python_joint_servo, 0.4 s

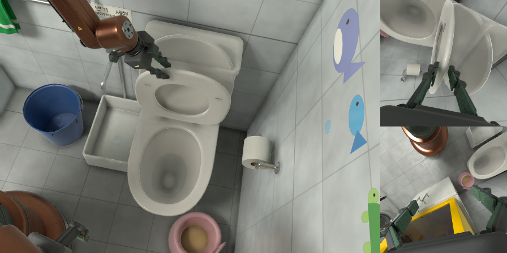R joints 106 31 -69 84 -77 98 -104, 506 74 1065, 0 0 -100, 0 100 0, 138. L joints 13 127 -63 121 33 -22 85, 414 720 868, 36 38 -85, -31 91 28, 29. Torso joints 338. Camera 679 125 1770, -10 44 -89, 91 40 9
right.servo_j([1.857, 0.549, -1.200, 1.459, -1.349, 1.710, -1.813])
right.gripper.move(0.138)
left.servo_j([0.219, 2.211, -1.105, 2.110, 0.574, -0.389, 1.482])
left.gripper.move(0.029)
torso.move(0.338)

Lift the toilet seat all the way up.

left.servo_j([0.126, 2.237, -1.105, 1.952, 0.807, -0.122, 1.306])
